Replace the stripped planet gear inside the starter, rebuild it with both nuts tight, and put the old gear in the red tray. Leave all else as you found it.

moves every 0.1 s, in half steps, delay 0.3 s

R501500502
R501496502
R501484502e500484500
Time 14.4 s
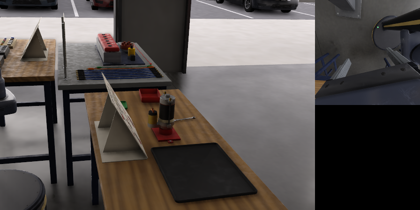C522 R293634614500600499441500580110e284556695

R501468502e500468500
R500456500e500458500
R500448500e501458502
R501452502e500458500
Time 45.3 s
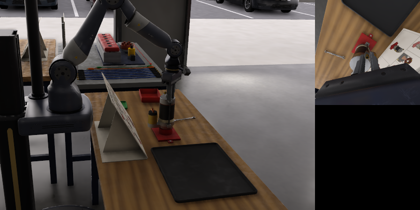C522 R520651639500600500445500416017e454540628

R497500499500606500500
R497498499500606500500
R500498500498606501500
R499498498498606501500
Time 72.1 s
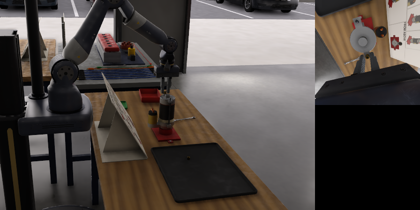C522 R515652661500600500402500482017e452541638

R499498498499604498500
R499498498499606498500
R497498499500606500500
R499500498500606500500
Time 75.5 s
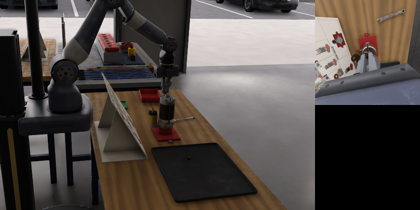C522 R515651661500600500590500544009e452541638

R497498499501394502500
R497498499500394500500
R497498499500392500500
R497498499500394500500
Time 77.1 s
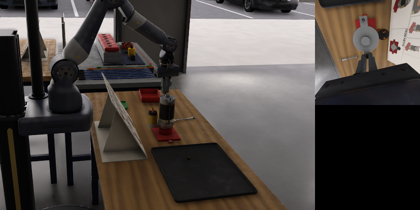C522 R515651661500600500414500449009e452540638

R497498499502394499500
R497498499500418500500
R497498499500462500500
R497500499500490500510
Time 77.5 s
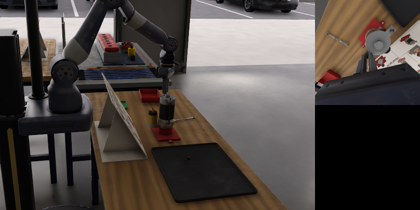C522 R515651661500600500478500403009e452541638

R497500499500500500508
hold
R499498498
hold
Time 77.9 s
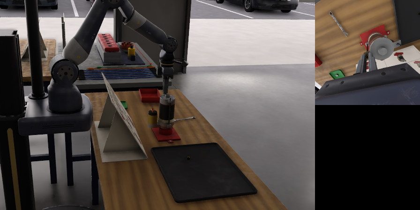C522 R515651661500600500515500401011e452541638

hold
R499498498500544500500
R500498500500590500500
R500498500500604500500
R499500498500606500500
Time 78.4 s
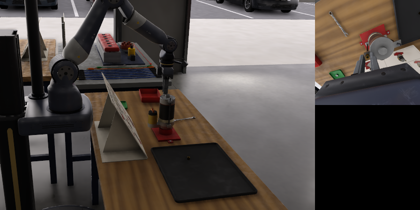C522 R514651661500600500510500401017e452541638

R499500498500606500500
R497498499500606500500
R497498499498606501500
R499498498498606501500
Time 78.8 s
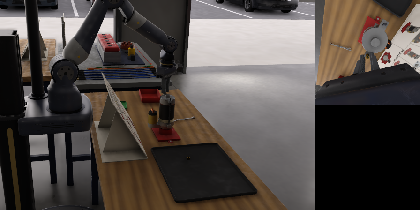C522 R515651661500600500436500423017e452541638

R499500498498606501500
R499500498499606498500
R499498498499606498500
R497498499500606500500
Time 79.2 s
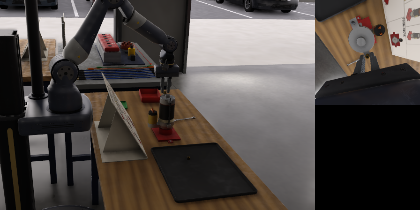C522 R515651661500600500400500492017e452541638

R497498499500606500500
R499500498500606500500
R499500498500606500500
R499498498500608500500
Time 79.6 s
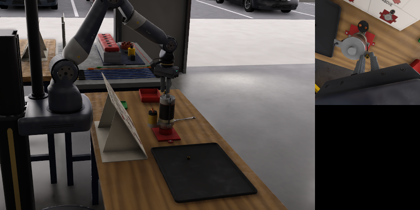C522 R515651661500600500425500566017e452540638

R497498499500608500500
R499498498500608500500
R499500498500608500500
R499500498498606501500
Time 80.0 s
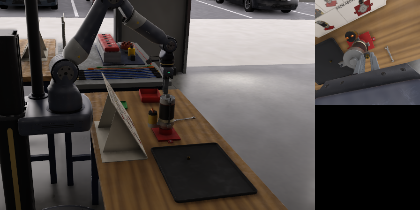C522 R515651661500600500496500600017e452540638

R497498499498606501500
R497498499500606500500
R499498498500606500500
R499498498500606500500
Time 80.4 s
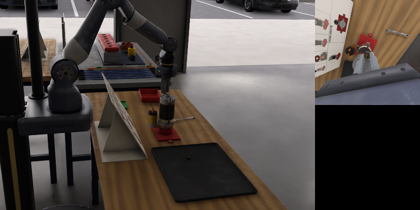C522 R515651661500600499569501572017e452541638

R499500498499608498500
R499500498499600498500
R497498499500560500500
R497498499500522500500
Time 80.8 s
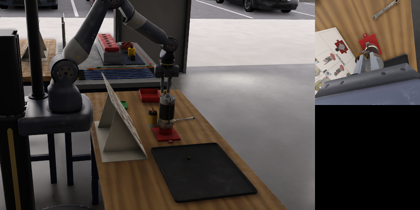C522 R515651661500600500600500500017e452541638

hold
hold
R499498498500498500483
hold
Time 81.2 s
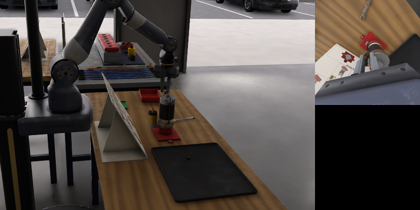C522 R514651661500600500593500463017e452541638

R499500498500500500500
hold
R497500499500492500500
R497500499500456500500
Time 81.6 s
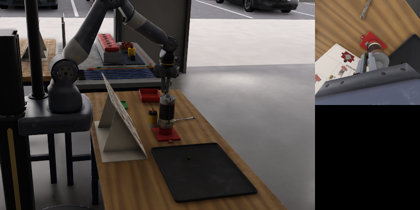C522 R515651661500600500593500463010e452541638

R497500499500416500500
R497500499501398502500
R497500499501394502500
R497500499503392501500
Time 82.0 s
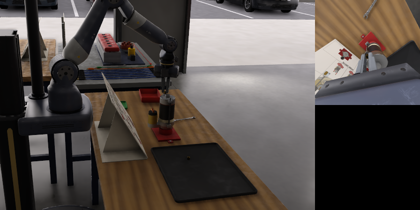C522 R515651661500600500599500486009e452540638

R497500499503394501500
R497500499500394500500
R497500499500392500500
R497500499501394502500
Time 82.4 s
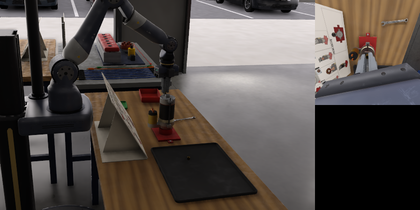C522 R515651661500600500585500553009e452541638

R497500499501394502500
R497500499502394499500
R497500499502394499500
R497500499501394502500
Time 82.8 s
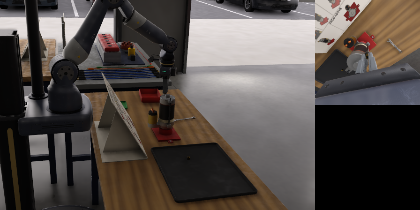C522 R515651661500600499511501599009e452540638

R497500499501392502500
R497500499500392500500
R497500499502396499500
R497500499502396499500
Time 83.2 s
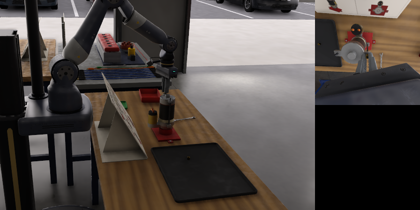C522 R515651661500600500436500576009e452540638

R497500499500392500500
R497500499500394500500
R497500499500392500500
R497500499501392502500
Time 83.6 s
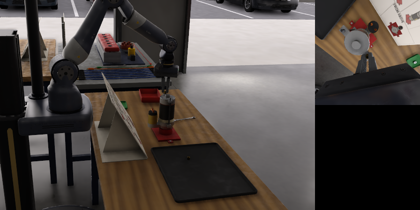C522 R515651661501600500400501508009e452540638

R497500499501394502500
R497500499502394499500
R497500499502394499500
R497500499502392499500
